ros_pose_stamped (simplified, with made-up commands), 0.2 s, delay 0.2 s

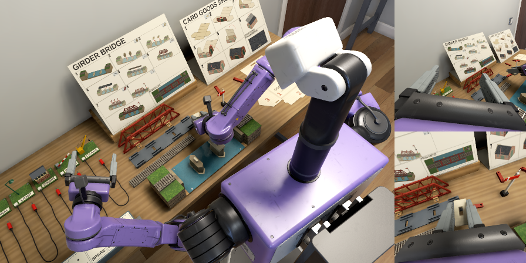R 521 -1 85, 82 -7 -57, -9 -100 0, 29. L 428 382 283, 90 -43 -9, -43 -83 -36, 94. Base. Camera -116 315 964, 53 -25 -81, -54 -84 -9
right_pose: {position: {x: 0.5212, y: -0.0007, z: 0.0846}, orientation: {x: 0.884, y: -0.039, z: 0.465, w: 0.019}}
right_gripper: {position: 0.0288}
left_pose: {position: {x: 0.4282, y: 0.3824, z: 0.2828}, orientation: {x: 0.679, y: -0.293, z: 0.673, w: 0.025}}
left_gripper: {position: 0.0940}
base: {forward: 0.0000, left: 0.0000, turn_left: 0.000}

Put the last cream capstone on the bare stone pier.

right_pose: {position: {x: 0.4310, y: 0.0669, z: 0.1042}, orientation: {x: 0.884, y: 0.039, z: 0.466, w: -0.018}}
right_gripper: {position: 0.0169}
left_pose: {position: {x: 0.4281, y: 0.3822, z: 0.2829}, orientation: {x: 0.679, y: -0.293, z: 0.673, w: 0.025}}
